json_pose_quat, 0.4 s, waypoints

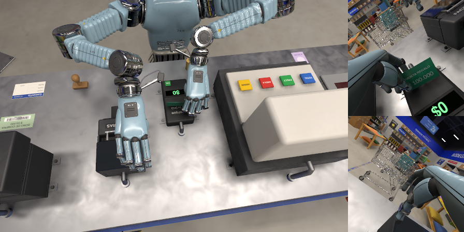R 761 -164 163, 25 0 -97, 97 0 25, 65, tips 16 48 128, 25 130 128, 6 130 127, -11 130 122, -27 133 106. L 572 1 63, -11 -13 -99, -99 11 9, 0, tips 16 -81 126, 25 -93 127, 7 -93 127, -11 -91 122, -27 -93 106. Camera 927 -110 712, -43 8 -90, 14 99 2
{"right": {"position": [0.761, -0.164, 0.163], "rotation": [0.087, 0.701, 0.702, 0.088], "gripper": 0.065, "thumb": [0.016, 0.048, 0.128], "index": [0.025, 0.130, 0.128], "middle": [0.006, 0.130, 0.127], "ring": [-0.011, 0.130, 0.122], "little": [-0.027, 0.133, 0.106]}, "left": {"position": [0.572, 0.001, 0.063], "rotation": [0.082, 0.667, -0.740, 0.010], "gripper": 0.000, "thumb": [0.016, -0.081, 0.126], "index": [0.025, -0.093, 0.127], "middle": [0.007, -0.093, 0.127], "ring": [-0.011, -0.091, 0.122], "little": [-0.027, -0.093, 0.106]}}

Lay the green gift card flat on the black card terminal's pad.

{"right": {"thumb": [0.016, 0.047, 0.128], "index": [0.025, 0.129, 0.128], "little": [-0.028, 0.133, 0.106]}, "left": {"position": [0.579, 0.001, 0.060], "rotation": [0.080, 0.667, -0.740, 0.013], "gripper": 0.008, "thumb": [0.016, -0.073, 0.128], "index": [0.026, -0.105, 0.127], "middle": [0.007, -0.105, 0.127], "ring": [-0.011, -0.101, 0.122], "little": [-0.027, -0.105, 0.106]}}
